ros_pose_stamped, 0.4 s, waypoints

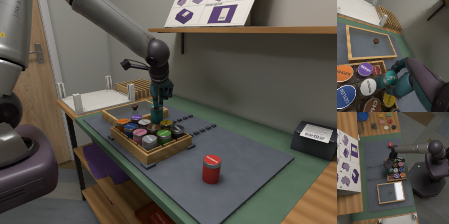R 525 41 123, -1 0 -100, 70 71 -1, 40, tips 15 17 124, 24 73 126, 6 71 125, -10 43 56, -22 41 51. Base. Camera 93 -549 394, 59 72 -37, 77 -64 -1
pose: {position: {x: 0.5248, y: 0.0405, z: 0.1233}, orientation: {x: -0.381, y: -0.925, z: 0.002, w: 0.007}}
gripper: {position: 0.0400}
thumb: {thumb_x: 0.0147, thumb_y: 0.0172, thumb_z: 0.1242}
index: {index_x: 0.0236, index_y: 0.0734, index_z: 0.1256}
middle: {middle_x: 0.0065, middle_y: 0.0710, middle_z: 0.1248}
ring: {ring_x: -0.0101, ring_y: 0.0426, ring_z: 0.0560}
little: {little_x: -0.0217, little_y: 0.0415, little_z: 0.0513}
base: {forward: 0.0000, left: 0.0000, turn_left: 0.000}

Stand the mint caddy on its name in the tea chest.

pose: {position: {x: 0.5268, y: 0.0403, z: 0.0816}, orientation: {x: -0.381, y: -0.924, z: 0.004, w: 0.014}}
gripper: {position: 0.0249}
thumb: {thumb_x: 0.0158, thumb_y: 0.0322, thumb_z: 0.1221}
index: {index_x: 0.0230, index_y: 0.0638, index_z: 0.1235}
middle: {middle_x: 0.0064, middle_y: 0.0648, middle_z: 0.1230}
ring: {ring_x: -0.0106, ring_y: 0.0421, ring_z: 0.0564}
little: {little_x: -0.0210, little_y: 0.0406, little_z: 0.0521}
base: {forward: 0.0000, left: -0.0001, turn_left: 0.000}
